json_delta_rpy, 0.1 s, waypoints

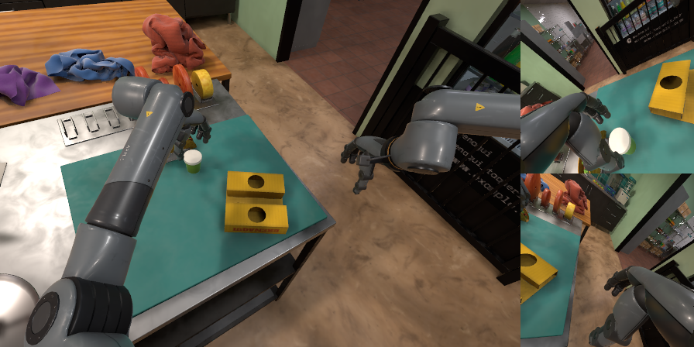R 510 -223 154, 0 1 -100, 95 -30 -1, 72, tips 17 2 123, 28 91 125, 6 91 124, -17 91 121. L 720 113 103, -1 0 -100, -62 78 1, 66, tips 17 -6 124, 27 -88 125, 6 -88 125, -16 -90 121. Base. Camera 218 181 636, 55 -30 -78, -33 -93 13

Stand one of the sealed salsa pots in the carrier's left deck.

{"right": {"position": {"x": 0.1, "y": 0.9, "z": -1.0}, "rotation": {"roll": 0.0, "pitch": -0.5, "yaw": -0.2}, "grip": 0.76, "thumb": {"thumb_x": 0.6, "thumb_y": -0.6, "thumb_z": 0.2}, "index": {"index_x": 0.5, "index_y": 0.8, "index_z": -0.1}, "middle": {"middle_x": 0.0, "middle_y": 0.8, "middle_z": 0.0}, "ring": {"ring_x": 0.4, "ring_y": 0.2, "ring_z": 0.0}}, "left": {"position": {"x": 0.0, "y": 0.0, "z": -30.0}, "rotation": {"roll": 0.0, "pitch": 0.0, "yaw": -4.0}, "grip": 0.42, "thumb": {"thumb_x": 0.0, "thumb_y": -13.1, "thumb_z": 0.0}, "index": {"index_x": -1.4, "index_y": 15.2, "index_z": 0.0}, "middle": {"middle_x": 0.0, "middle_y": 16.3, "middle_z": 0.1}, "ring": {"ring_x": 1.4, "ring_y": 16.0, "ring_z": 0.0}}, "base": {"forward": -0.2, "left": 0.0, "turn_left": 0.0}}
